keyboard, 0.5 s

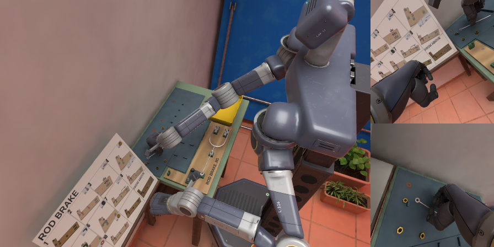R -145 996 671, 0 100 0, -67 0 74, 3, tips 18 34 106, 18 61 108, 7 43 74, -10 40 66, -21 39 59. L -84 941 372, 0 100 0, 92 0 -40, 3, tips 18 -34 106, 18 -60 108, 7 -44 74, -10 -40 66, -22 -39 60. Base. Camera 1005, 0 76 65, 100 0 0

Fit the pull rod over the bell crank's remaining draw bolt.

R> f15 e1
